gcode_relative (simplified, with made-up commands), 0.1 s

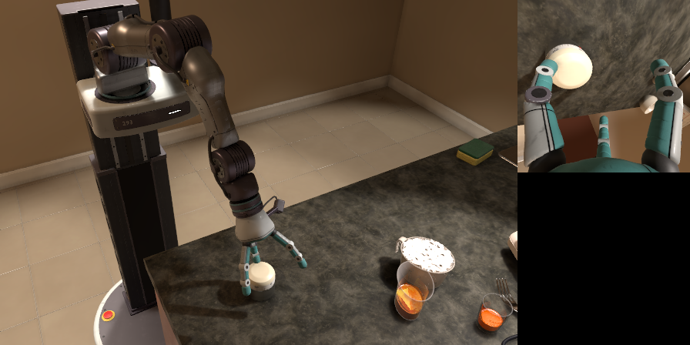R 576 113 1007, 45 10 -89, 89 -9 45, 119, tips 0 -68 123, 59 34 123, -59 34 123. Camera 1091 -188 1696, -70 38 -60, 47 88 1

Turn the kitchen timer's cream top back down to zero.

G91 G1 X-1.5 Y6.3 Z0.2 A-3.6 B-0.7 C6.9 S119.3
